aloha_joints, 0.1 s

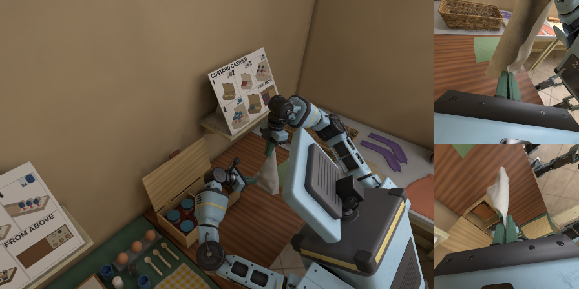R joints 153 20 -75 77 -61 110 0, 478 -74 395, 1 16 -99, -93 35 5, 2. L joints 118 22 -72 79 135 -72 -61, 513 -42 228, -37 -80 -48, -91 42 0, 2. Torso joints 336. Base. Camera 82 678 1141, 51 -57 -65, -74 -67 0
[2.052, 0.390, -1.264, 1.380, 2.365, -1.258, -1.062, 0.02, 2.666, 0.351, -1.316, 1.340, -1.065, 1.923, -0.006, 0.02, 0.336, 0.000, 0.000, 0.000]

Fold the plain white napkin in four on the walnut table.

[2.086, 0.425, -1.281, 1.431, 2.333, -1.252, -1.005, 0.00, 2.677, 0.360, -1.341, 1.357, -1.051, 1.914, 0.149, 0.00, 0.336, 0.000, 0.000, 0.000]
